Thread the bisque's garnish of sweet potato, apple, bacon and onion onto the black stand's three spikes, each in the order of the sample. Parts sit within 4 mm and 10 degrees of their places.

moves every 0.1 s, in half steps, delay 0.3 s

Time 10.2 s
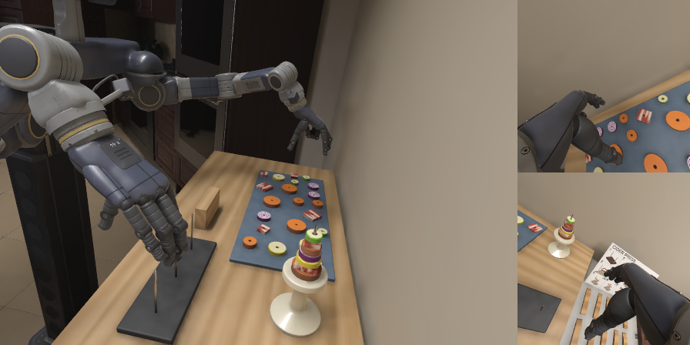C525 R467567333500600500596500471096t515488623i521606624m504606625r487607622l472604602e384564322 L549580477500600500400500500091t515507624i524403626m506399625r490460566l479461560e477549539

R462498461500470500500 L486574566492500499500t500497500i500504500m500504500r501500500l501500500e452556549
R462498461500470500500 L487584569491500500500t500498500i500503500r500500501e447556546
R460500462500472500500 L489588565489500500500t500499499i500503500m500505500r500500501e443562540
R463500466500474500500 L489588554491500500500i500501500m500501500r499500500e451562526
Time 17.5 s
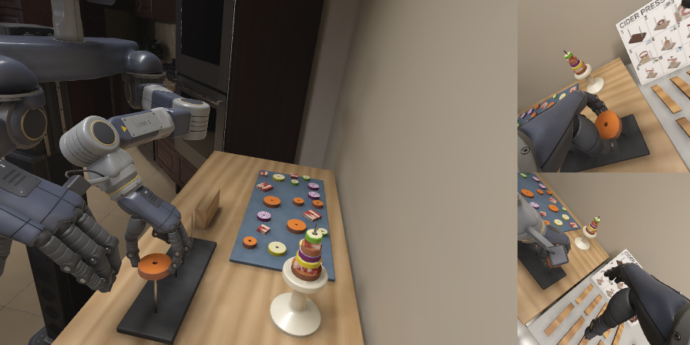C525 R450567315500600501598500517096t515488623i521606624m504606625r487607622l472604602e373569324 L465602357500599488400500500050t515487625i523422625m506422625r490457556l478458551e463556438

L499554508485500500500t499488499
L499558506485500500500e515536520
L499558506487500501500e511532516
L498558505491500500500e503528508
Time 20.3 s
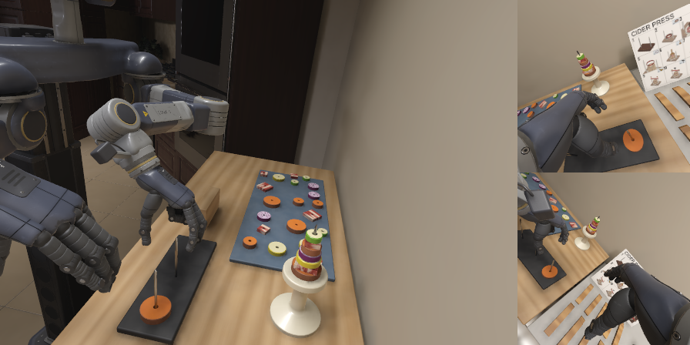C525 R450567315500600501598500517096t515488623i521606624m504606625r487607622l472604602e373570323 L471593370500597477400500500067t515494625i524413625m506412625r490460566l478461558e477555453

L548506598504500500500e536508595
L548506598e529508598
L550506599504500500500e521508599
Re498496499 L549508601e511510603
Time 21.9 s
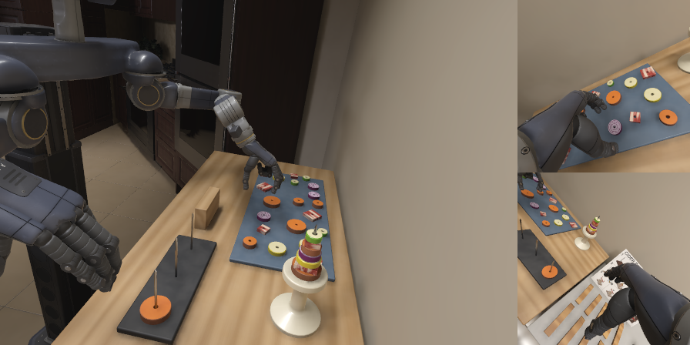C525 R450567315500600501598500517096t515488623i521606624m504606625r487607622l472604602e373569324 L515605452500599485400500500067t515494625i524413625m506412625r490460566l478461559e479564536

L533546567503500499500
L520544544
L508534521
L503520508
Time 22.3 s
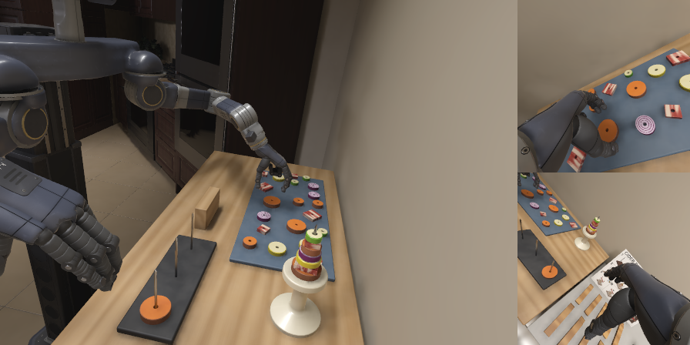C525 R450567315500600501598500517096t515488623i521606624m504606625r487607622l472604602e373569324 L525614470500599487400500500067t515494625i524413625m506412625r490460566l478461559e467568549

hold
hold
hold
L497520501t500497499i500505500m500505500
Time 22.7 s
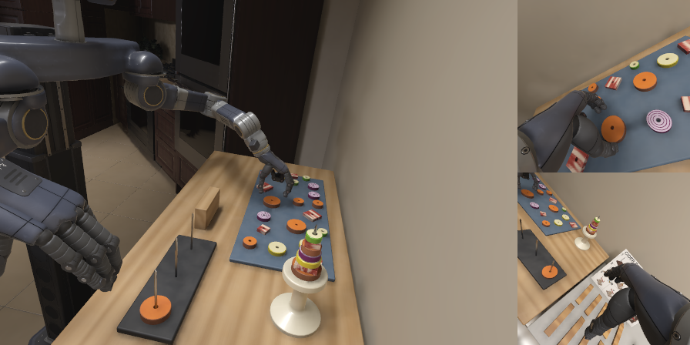C525 R450567315500600501598500517096t515488623i521606624m504606625r487607622l472604602e373569324 L527620475500599488400500500067t515494625i524413625m506412625r490460566l478461559e463572552

L498540499e497520497
L498542499t500497500i500505500m500505500e497518497
L497530501t500495500i500505500m500505500
L497516501t500495500i500505500m500505500
Li500505500m500505500
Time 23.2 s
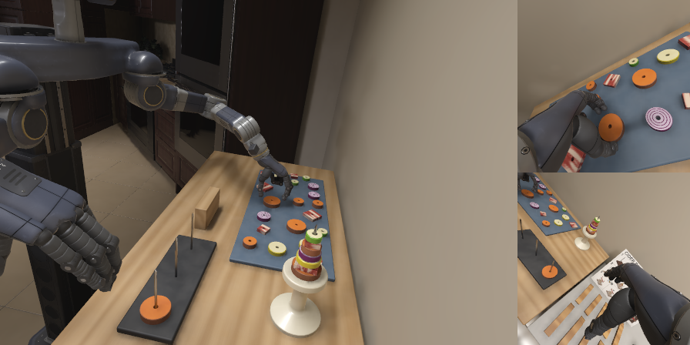C525 R450567315500600501598500517096t515488623i521606624m504606625r487607622l472604602e373569324 L527625474500599488400500500061t515492624i524416625m506416625r490460566l478461559e463574551

Lt500501500i500501500m500505500
L497500501t500501500
L499488502i500499500m500504500
L497470501t500495500i500502500m500501500
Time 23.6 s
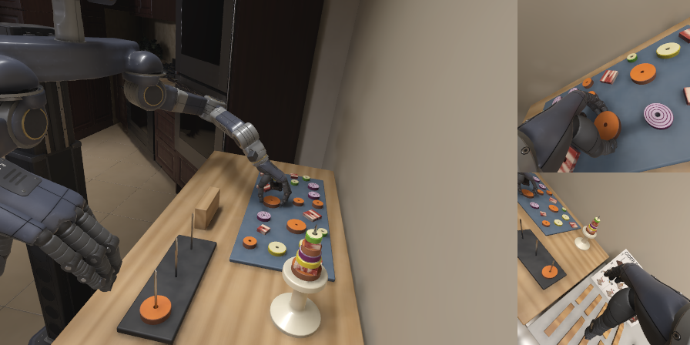C525 R450567315500600501598500517096t515488623i521606624m504606625r487607622l472604602e373569324 L527628474500599488400500500053t515488624i524420625m506420625r490460566l478461559e462576551

L496446498t501490500i500504500m500501500r500499499l501500499
L494430493t501486499i499506499m500503499r500500497l501500497e515462500
L484420477m500505499e526452492
L472416459t500488499i499507499m500507499r500500497e532456482
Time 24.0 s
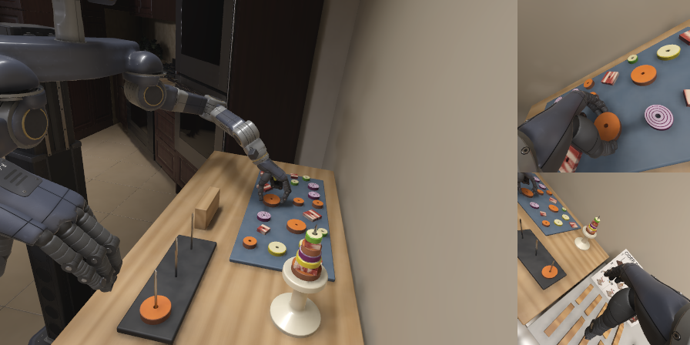C525 R450567315500600501598500517096t515488623i521606624m504606625r487607622l472604602e373569324 L527626474500599488400500500053t515490624i524421625m506423625r490460566l478461559e463575551

L461422441r500500497l501499498e541462466
L455434429l501499498e551464450
L450448421r500500497l500499498e555468439
L446458415e556470429
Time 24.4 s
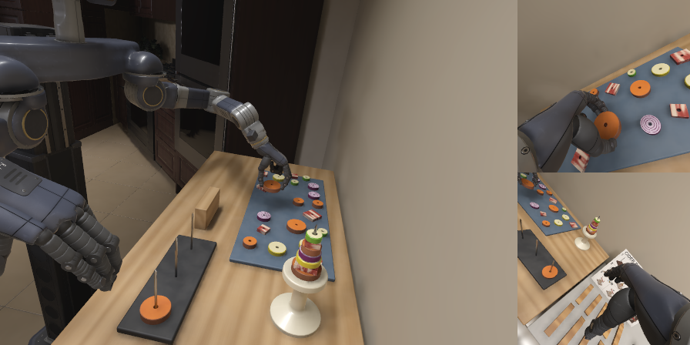C525 R450567315500600501598500517096t515488623i521606624m504606625r487607622l472604602e373569324 L524609470500599488400500500050t515487624i524421625m506422625r490460563l479461557e467566549

L444466414r500499497l500500498e554474419
L442476413e550472413
L443482411l500499498e545478404
L443484411r499499498e537484396
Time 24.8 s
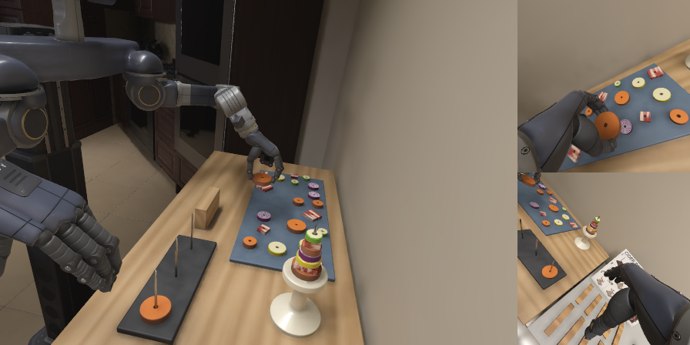C525 R450567315500600501598500517096t515488623i521606624m504606625r487607622l472604602e373569324 L513597453500599488400500500050t515487625i524422625m506423625r490460560l479460554e478559537

L443490411e529486395
L443494411e521488393
L441496410m500506498r500498499l500499499e511488387
L441500410e501466391
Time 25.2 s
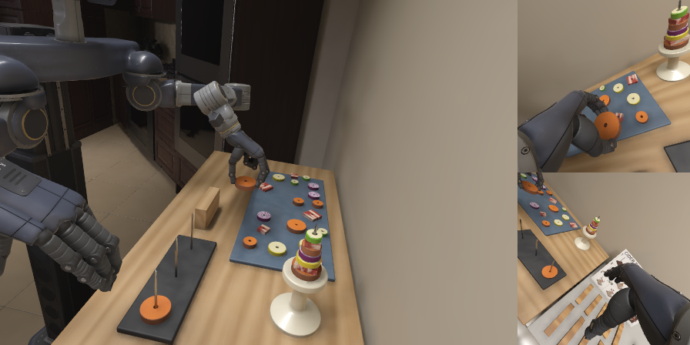C525 R450567315500600501598500517096t515488623i521606624m504606625r487607622l472604602e373569324 L501593433500599488400500500050t515487625i524422625m506423625r490459557l478459552e488554516

L441502412e492466396
L442502413497500501500e484488394
L442504413e477500395
L442506413e468502396
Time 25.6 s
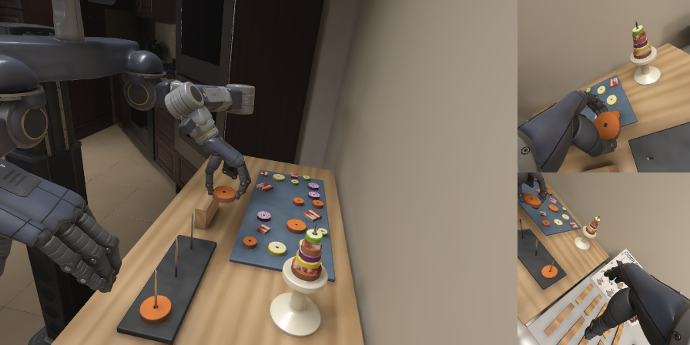C525 R450567315500600501598500517096t515488623i521606624m504606625r487607622l472604602e373569324 L488593413500599489400500500050t515487625i524422625m506423625r490457556l478458551e490549492

L446506419e465504408
L454508431e463506420
L468514453e474508449
L481518474
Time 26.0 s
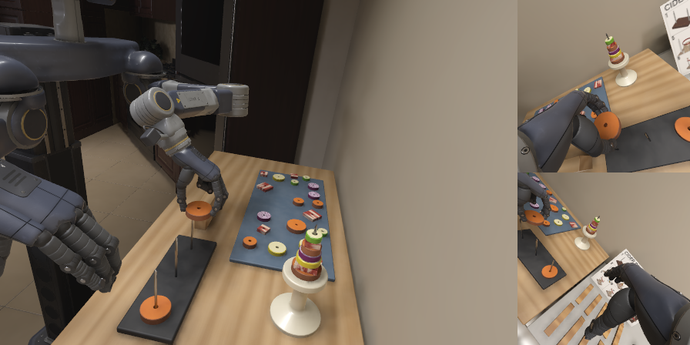C525 R450567315500600501598500517096t515488623i521606624m504606625r487607622l472604602e373569324 L476594394500599488400500500050t515487625i524422625m506423625r490457556l478458551e485547469

L491510490
hold
hold
hold
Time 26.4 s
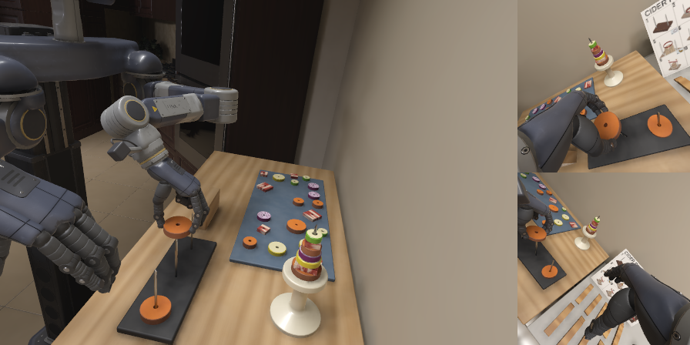C525 R450567315500600501598500517096t515488623i521606624m504606625r487607622l472604602e373569324 L468597382500599488400500500050t515487625i524422625m506423625r490457556l478458551e479549456

L498504504
L500512504
L501520503
L501524503
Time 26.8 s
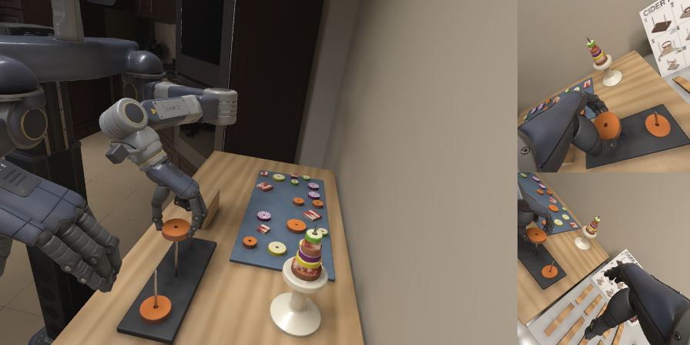C525 R450567315500600501598500517096t515488623i521606624m504606625r487607622l472604602e373569324 L468597381500599488400500500050t515487625i524422625m506423625r490457556l478458551e479549456

L498532504
L498540504498500499500
L498550504492500499500e505528509
L499556506485500500500e511530520
